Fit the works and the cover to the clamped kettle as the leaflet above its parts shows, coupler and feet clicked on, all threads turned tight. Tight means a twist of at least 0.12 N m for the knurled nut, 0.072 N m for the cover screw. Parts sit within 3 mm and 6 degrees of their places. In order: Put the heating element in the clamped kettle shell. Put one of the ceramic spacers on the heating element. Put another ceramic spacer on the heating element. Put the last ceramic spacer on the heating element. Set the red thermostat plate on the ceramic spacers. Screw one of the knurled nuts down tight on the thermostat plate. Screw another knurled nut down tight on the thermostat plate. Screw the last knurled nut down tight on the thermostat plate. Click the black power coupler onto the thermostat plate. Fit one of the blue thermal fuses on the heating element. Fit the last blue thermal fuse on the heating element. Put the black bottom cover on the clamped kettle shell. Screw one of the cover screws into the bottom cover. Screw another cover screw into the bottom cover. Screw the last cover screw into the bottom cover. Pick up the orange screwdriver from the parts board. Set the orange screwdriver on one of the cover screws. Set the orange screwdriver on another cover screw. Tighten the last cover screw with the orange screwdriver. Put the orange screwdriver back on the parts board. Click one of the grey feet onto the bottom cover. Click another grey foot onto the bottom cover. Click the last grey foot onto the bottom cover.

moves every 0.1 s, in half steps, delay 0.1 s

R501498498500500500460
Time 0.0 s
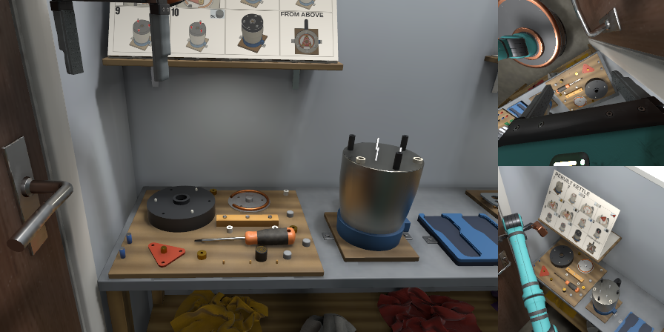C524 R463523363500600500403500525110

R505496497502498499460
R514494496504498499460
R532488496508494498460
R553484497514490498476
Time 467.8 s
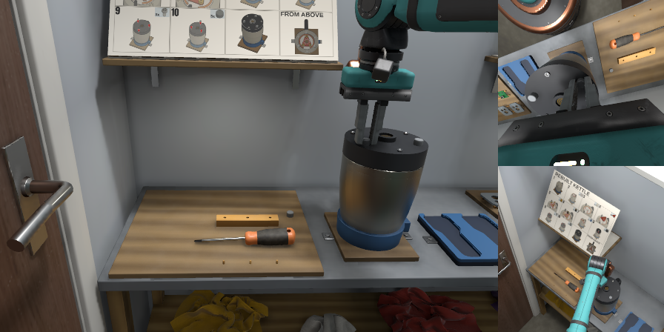C524 R558557404500600501400500504015

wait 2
R502526498
R502520498
R502512498
R502502498
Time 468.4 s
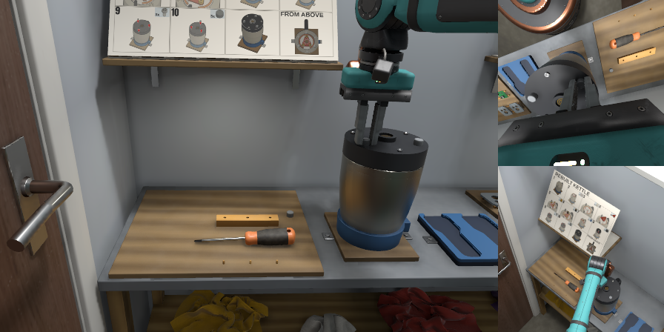C524 R558558404500600501400500505015

R502496498
R502492498
hold
hold
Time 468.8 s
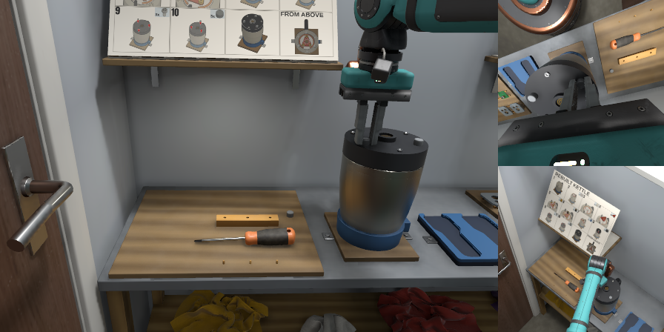C524 R558558404500600500400500505015

hold
R502492498500500500510
R502492498500500500507
hold
hold
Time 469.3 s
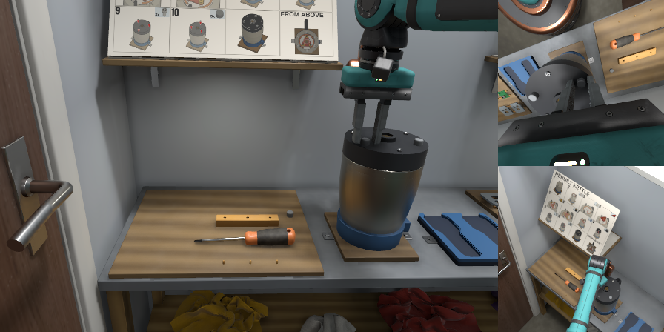C524 R559557404500600500400500505023

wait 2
R500490498
R500482496
R497472482506500500500
R494468466510498502500
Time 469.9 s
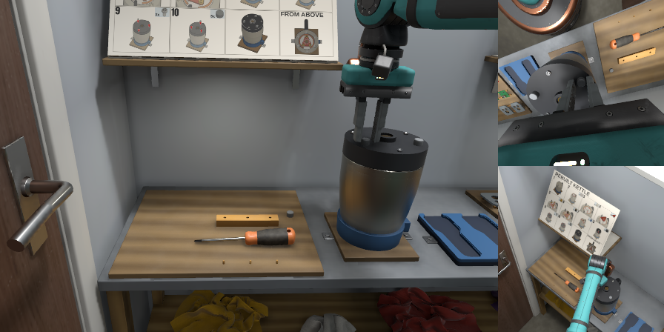C524 R559556404500600500400500505022

R488470450516498501500
R481480443520498501508
R472498449520498499500
R464516459518498499500
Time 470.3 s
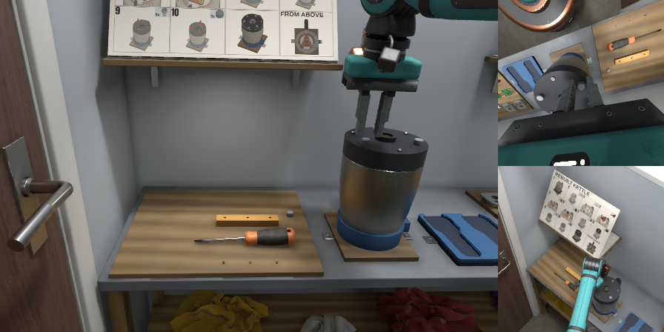C524 R557551398500600507400500504030

R455540480512496500500
R448558494510496500500
R438578512508496500500
R434592523506498498500
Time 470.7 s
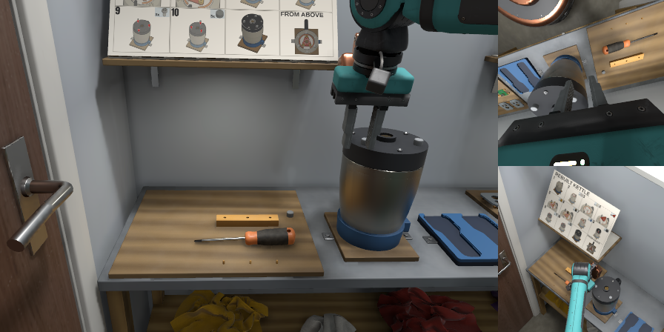C524 R550557393500599516400500502030

R434600537504498498500
R438604545502498498500
R449602556
R458598564502498500500
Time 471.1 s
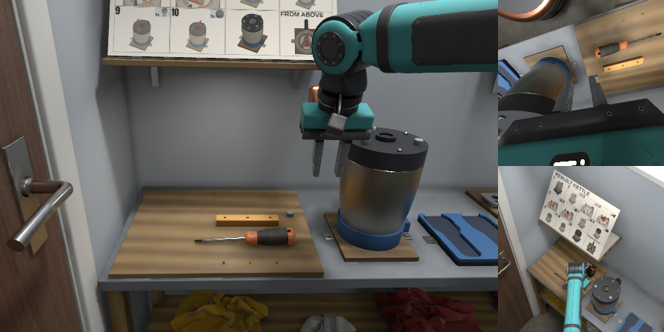C524 R539573399502598519400502501030

R468594576
R474590584500496502500
R482586588
R485578586498496502500
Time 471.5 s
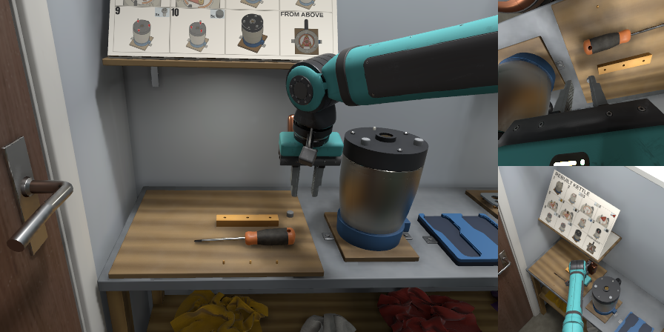C524 R533589411502598519400502500030

R489568572498498502500
R493556556
R495542536500500502500
R499526522
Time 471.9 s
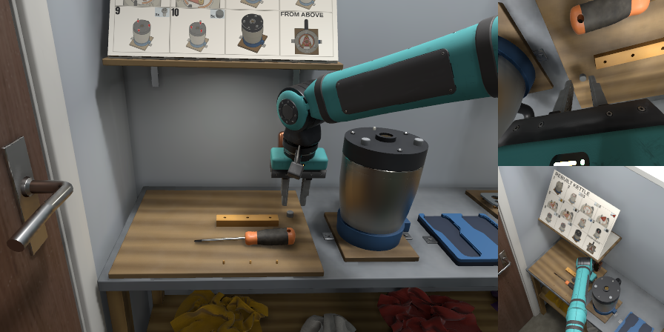C524 R531602424500599517400501498030

R500512510
hold
hold
hold
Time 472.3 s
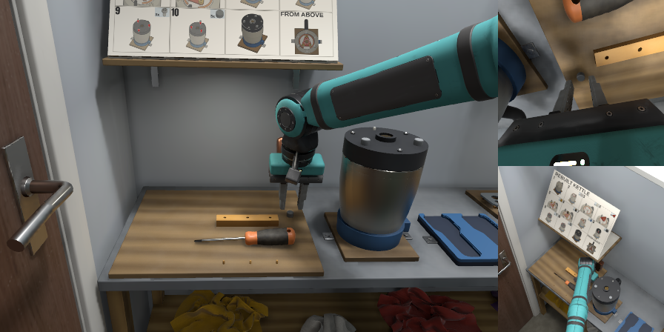C524 R530606427500598517400500498030

R500504498
R500510498
R500518498
R502520498
R502518498
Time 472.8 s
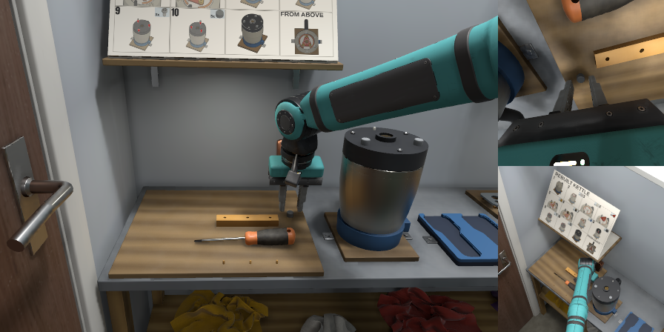C524 R530607427500598517400500498030

R502514498
R500508498
hold
hold
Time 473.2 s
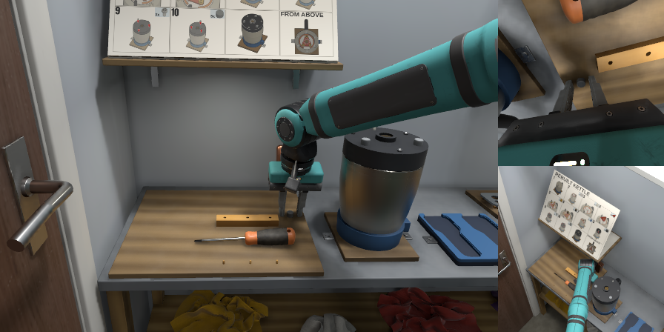C524 R530611427500598517400500498030

R502498498500500500477
hold
hold
R500496498
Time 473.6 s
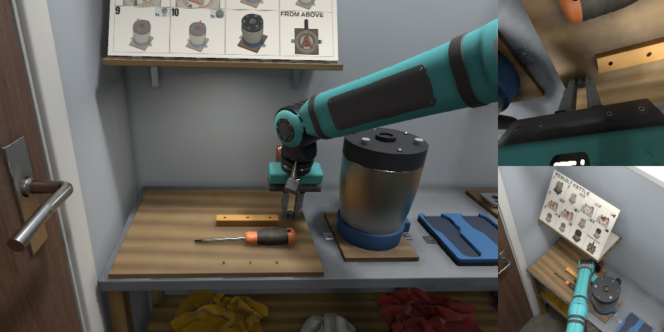C524 R530611427500599517400500498015

hold
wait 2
R502488498
R502478496
R504458488
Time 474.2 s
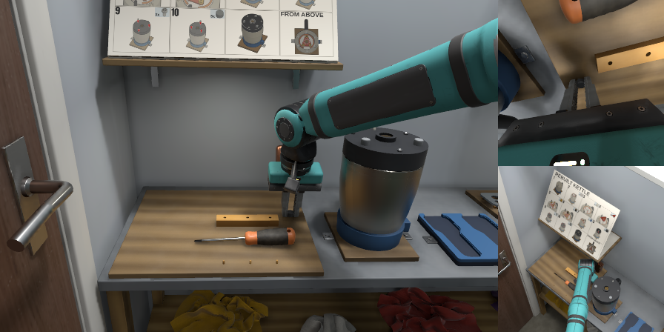C524 R530610427500599517400500498015

R507442474502500500500
R509422452506500500500
R513410432508498498500
R516400416508498498500
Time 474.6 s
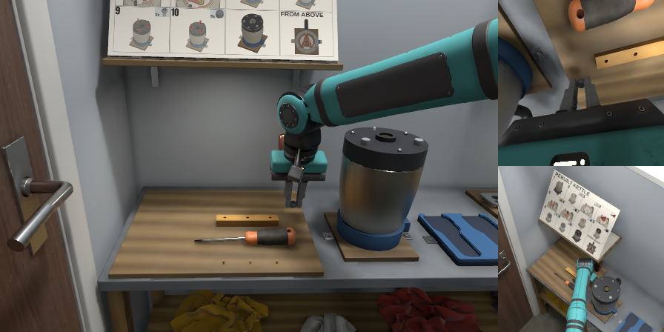C524 R531601423500598519400500498015

R520396410508498498500
R525394411508500498500
R531390415508500500500
R542386427506500500500
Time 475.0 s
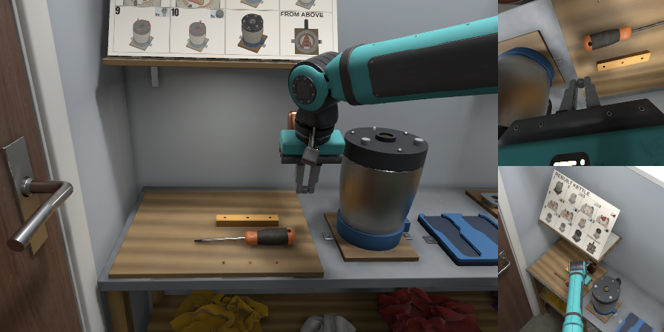C524 R534584408501597524400502497015

R550384439506500502500
R559386454
R565392468502502502500
R568406486500502502500
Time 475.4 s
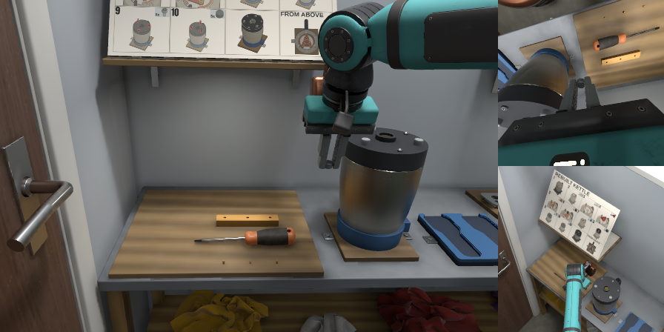C524 R543565399500596527400501497015

R570424506
R571444528498500502500
R571458546496500500500
R568472570494500500500
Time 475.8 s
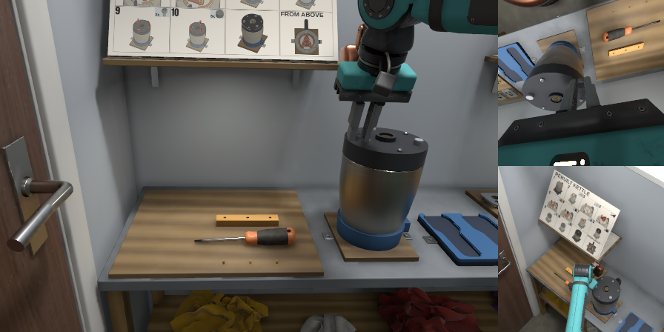C524 R554553400498596526400499498015

R566482588492500498500
R558494601490500498500
R552502601490500498500
R540510589492500498500
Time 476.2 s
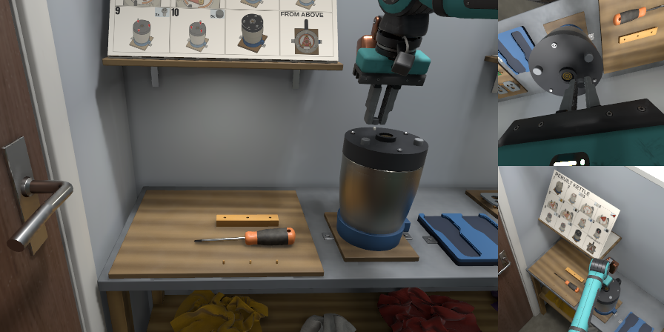C524 R565550415498598521400499498015

R532516569494500498500
R519518542496500498500
R509520520
R504516506
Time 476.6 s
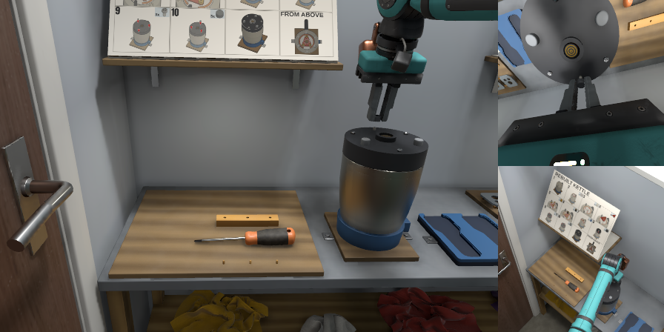C524 R570553426499599517400500498015

hold
hold
hold
R498500498
R498504498
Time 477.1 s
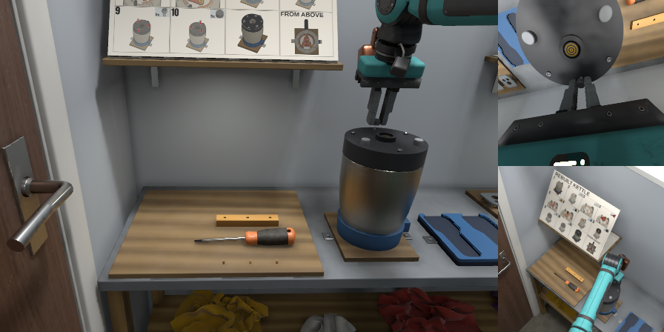C524 R570554427500599517400500498015

R498506498
R500508498
R500508498
R500510498
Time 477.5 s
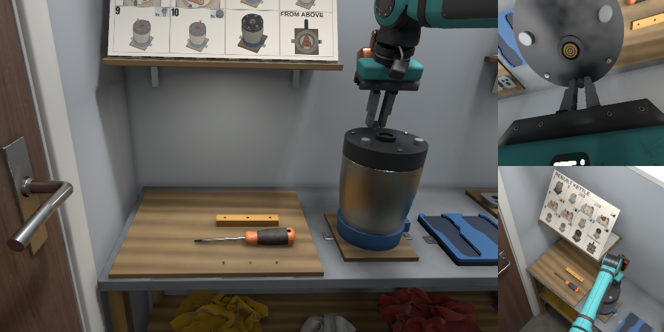C524 R570556427500599517400500498015

hold
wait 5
R500500496
hold
hold
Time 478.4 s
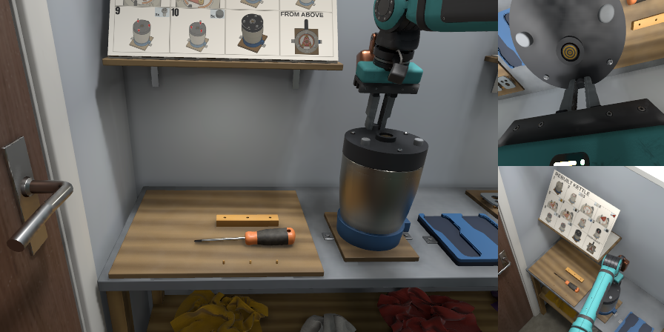C524 R570557427500599517400500498015

R500500498500500500510
R500500498500500500507
hold
hold
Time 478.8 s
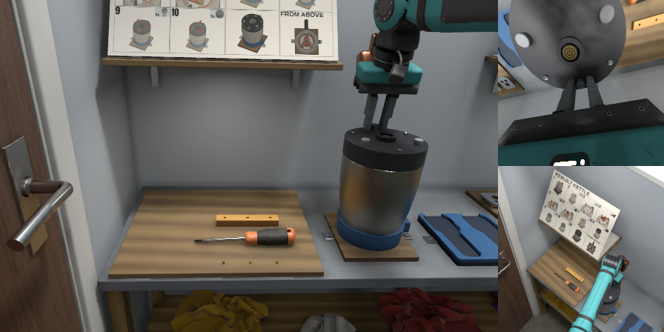C524 R570557427500598517400500498022

R500494498
R500490498
R500484500
R502480504
R502480508
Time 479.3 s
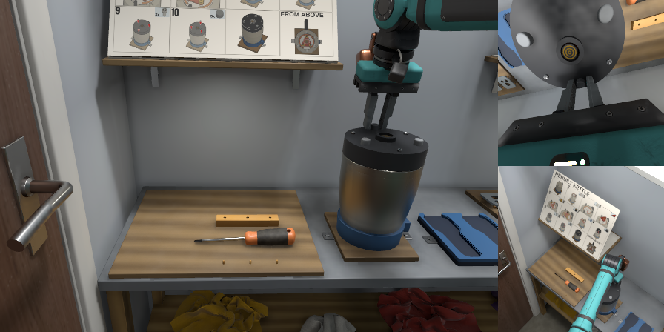C524 R570556427500599517400500498022

R502486512
R500492510
R500498506
hold
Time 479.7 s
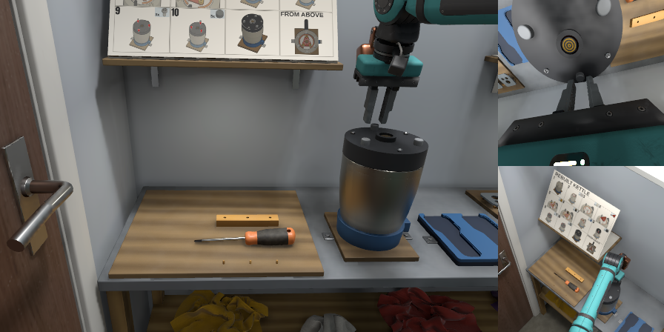C524 R570554429500599517400500498022

hold
R500498498500500500486
hold
hold
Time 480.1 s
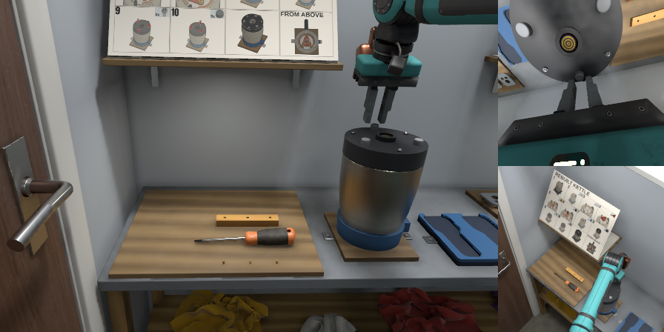C524 R570554429500599517400500498009

hold
R502500498
R502504498
R500508498
R500512498
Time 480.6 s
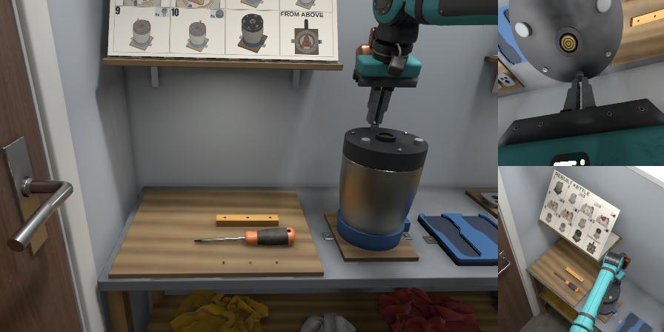C524 R570555429500599517400500498006

R500518500
R500524500
R500528500
R500532502
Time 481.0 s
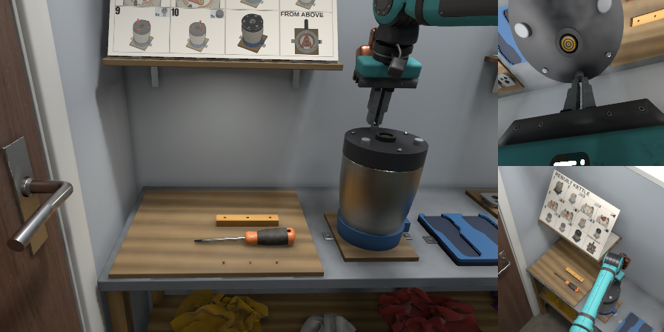C524 R570555429500598517400500498006

R500534502
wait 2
R500530502
R500524500
R500514500
R500506498
R500500498
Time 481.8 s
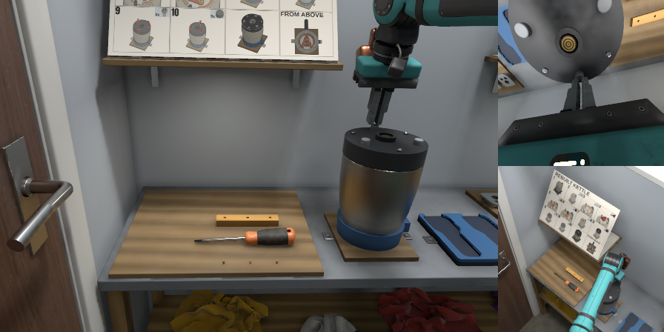C524 R570555429500599517400500498006

R500494498500500500517
hold
hold
hold
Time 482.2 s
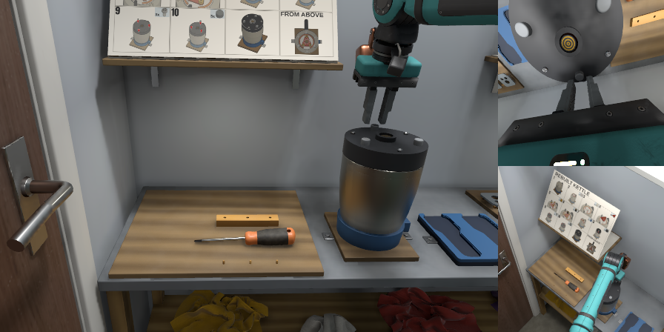C524 R570555429500599517400500498023

hold
R500498492
R500500488
R500504484
R500508484
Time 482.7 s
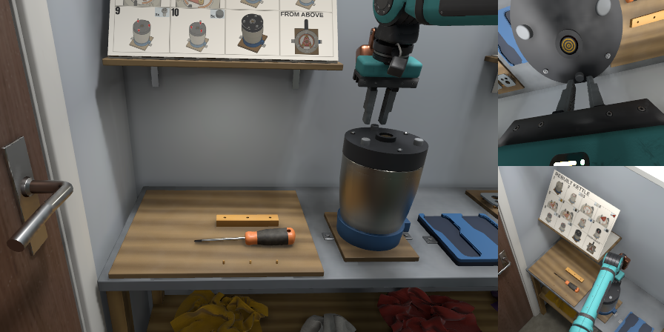C524 R570555428500599517400500498023

R500512488
R502512492
R502508496
hold
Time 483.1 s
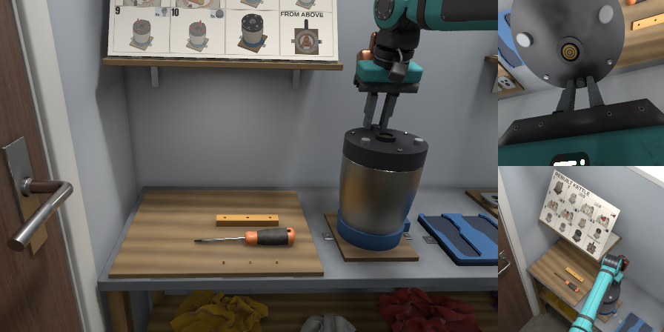C524 R570557427500599517400500498023

hold
R500498498500500500484
hold
hold
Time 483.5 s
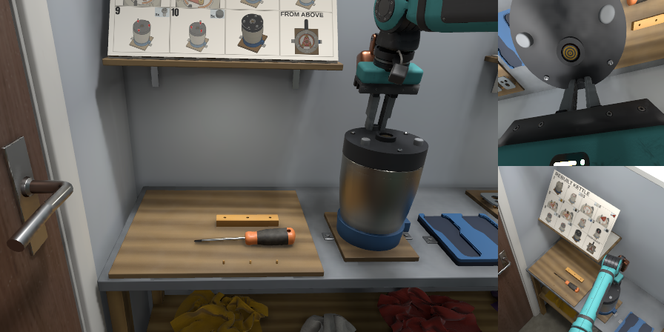C524 R570557427500599517400500498015

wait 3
R500496498
hold
hold
R500496498502500500510
R500496498502500500507
hold
hold
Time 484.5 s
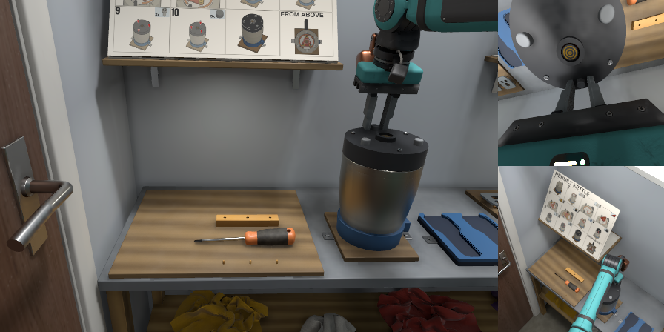C524 R570557427500598517400500498023

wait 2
R500490498
R500480496
R502462486502500500500
R505448474506500500500
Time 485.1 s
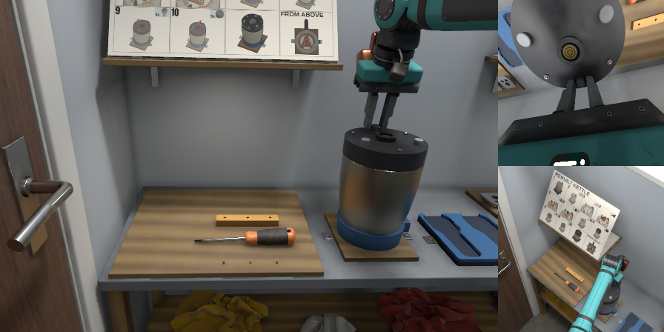C524 R570556427500598517400500498022

R507434452514500500500
R510428434520500500540
R514424414526500501540
R516422404530500501540
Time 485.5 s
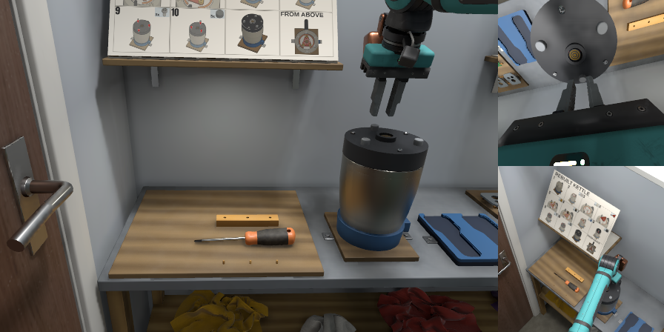C524 R571547421500597523400500498026

R516426400530500501523
R516432402530500501500
R514446412526500501500
R512460426522500501500
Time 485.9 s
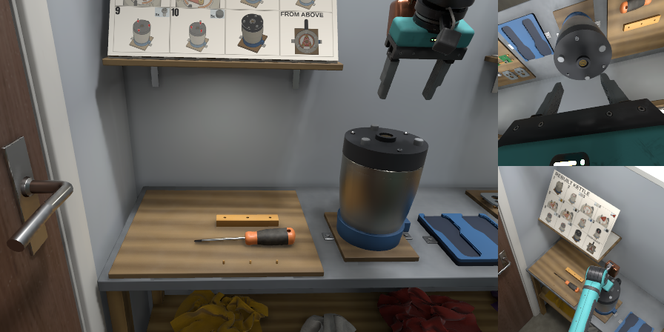C524 R573535405499592539400500498070

R507474446516500500500
R505486464510500500500
hold
R500498492
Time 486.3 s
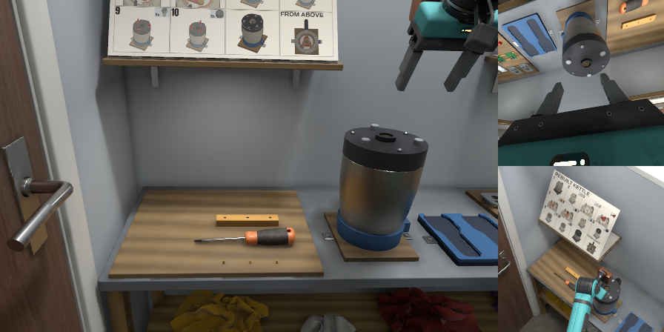C524 R575529394499587549400500498070

hold
hold
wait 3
R496498500
hold
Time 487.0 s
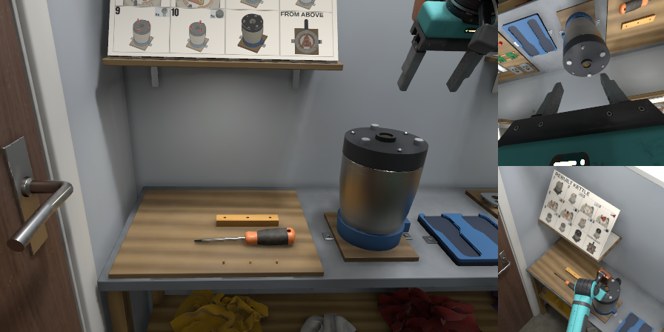C524 R575529393499587550400500498070

hold
hold
hold
hold
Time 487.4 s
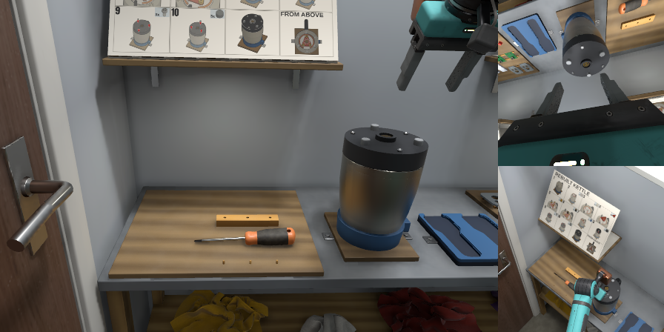C524 R575529394499587550400500498070

hold
hold
hold
hold
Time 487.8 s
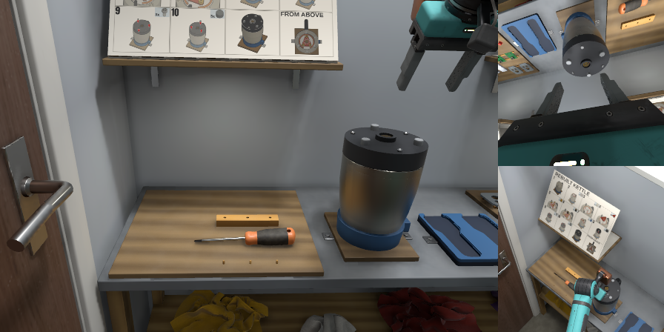C524 R575529394499587550400500498070

done
